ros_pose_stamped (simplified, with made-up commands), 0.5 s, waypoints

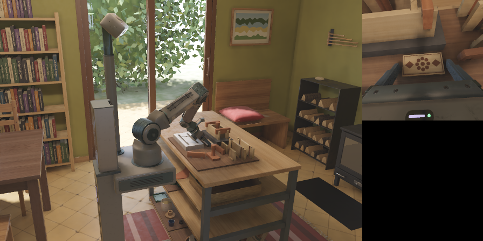R 557 375 32, 69 -1 -72, -1 -100 1, 110. Base. Camera -319 -1431 863, 34 88 -32, 94 -35 1
pose: {position: {x: 0.5567, y: 0.3754, z: 0.0315}, orientation: {x: 0.927, y: -0.002, z: 0.374, w: 0.005}}
gripper: {position: 0.1100}
base: {forward: 0.0000, left: 0.0000, turn_left: 0.000}

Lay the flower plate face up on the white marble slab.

pose: {position: {x: 0.5568, y: 0.3753, z: 0.0312}, orientation: {x: 0.928, y: -0.002, z: 0.374, w: 0.002}}
gripper: {position: 0.0867}
